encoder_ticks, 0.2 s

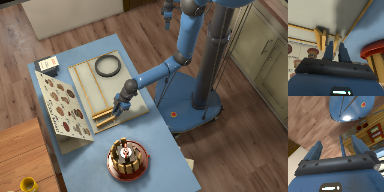R joints 0 -43 132 0 -89 0, 176 -215 909, 0 0 -100, 0 100 0, 94. L joints 32 -4 91 -1 -58 2, 447 453 856, 41 28 -87, -57 82 0, 21. Torso joints 802. Base. Camera 207 1213 2355, 5 -51 -86, -100 -7 -2
2044,1558,3549,2048,1038,2052,94,2417,2002,3087,2036,1394,2074,21,802,0,0,2048

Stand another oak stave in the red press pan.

2043,1558,3549,2048,1037,2053,94,2418,2008,3044,2036,1431,2075,21,802,0,0,2048
